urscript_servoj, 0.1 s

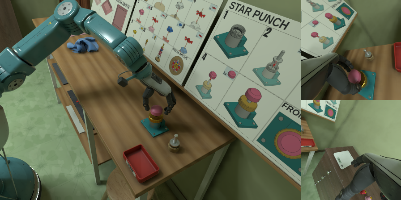R joints 148 11 -65 82 -99 113 -112, 567 -27 273, 0 0 -100, 100 0 0, 96, tips 15 -12 123, 21 106 124, 4 106 125. L joints 1 127 21 91 96 -56 50, 657 466 90, 0 0 -100, -89 -45 0, 50, tips 15 -15 124, 24 -81 125, 6 -79 125. Torso joints 30. Base. Camera 900 -24 581, -37 67 -64, 84 54 8
servoj([2.5786, 0.1864, -1.1346, 1.4249, -1.7328, 1.9684, -1.9561]) # right
rq_move(0) # right
set_thumb([0.015, -0.012, 0.123]) # right
set_index([0.021, 0.106, 0.124]) # right
set_middle([0.004, 0.106, 0.125]) # right
servoj([0.0256, 2.2240, 0.3717, 1.5818, 1.6709, -0.9721, 0.8789]) # left
rq_move(121) # left
set_thumb([0.015, -0.015, 0.124]) # left
set_index([0.024, -0.081, 0.125]) # left
set_middle([0.006, -0.079, 0.125]) # left
set_torso([0.030])
set_base([0.000, 0.000, 0.0000])

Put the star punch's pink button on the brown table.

servoj([0.0262, 2.2234, 0.3715, 1.5831, 1.6708, -0.9717, 0.8794]) # left
rq_move(126) # left
set_thumb([0.015, -0.017, 0.124]) # left
set_index([0.024, -0.078, 0.125]) # left
set_middle([0.006, -0.076, 0.125]) # left
